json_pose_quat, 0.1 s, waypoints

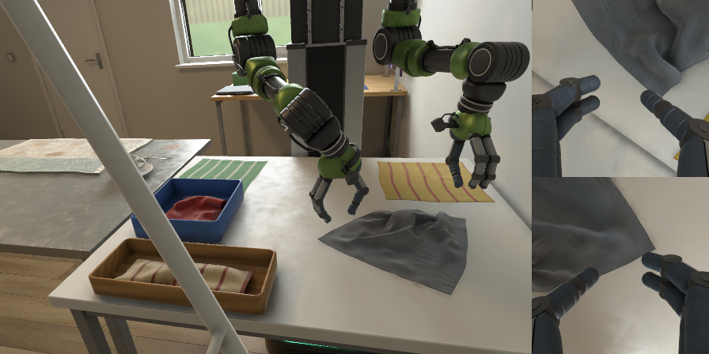R 425 47 65, 0 0 -100, 40 -92 0, 44, tips 0 -31 145, 12 30 147, -12 30 147. L 375 311 120, 42 0 -91, -87 -29 -41, 41, tips 0 30 146, 12 -29 147, -12 -29 146. Base. Camera 1071 42 451, -88 -21 -42, -19 98 -7
{"right": {"position": [0.425, 0.047, 0.065], "rotation": [0.000, 0.979, 0.203, 0.000], "gripper": 0.044, "thumb": [0.000, -0.031, 0.145], "index": [0.012, 0.030, 0.147], "middle": [-0.012, 0.030, 0.147]}, "left": {"position": [0.375, 0.311, 0.120], "rotation": [0.128, -0.784, 0.582, -0.175], "gripper": 0.041, "thumb": [0.000, 0.030, 0.146], "index": [0.012, -0.029, 0.147], "middle": [-0.012, -0.029, 0.146]}, "base": [0.000, 0.000, 0.000]}

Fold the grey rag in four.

{"right": {"position": [0.401, 0.076, 0.067], "rotation": [-0.003, 0.969, 0.247, 0.000], "gripper": 0.042, "thumb": [0.000, -0.030, 0.146], "index": [0.012, 0.029, 0.147], "middle": [-0.012, 0.029, 0.147]}, "left": {"position": [0.415, 0.296, 0.097], "rotation": [0.102, -0.710, 0.688, -0.110], "thumb": [0.000, 0.030, 0.145], "index": [0.012, -0.029, 0.146]}, "base": [-0.001, 0.000, 0.000]}
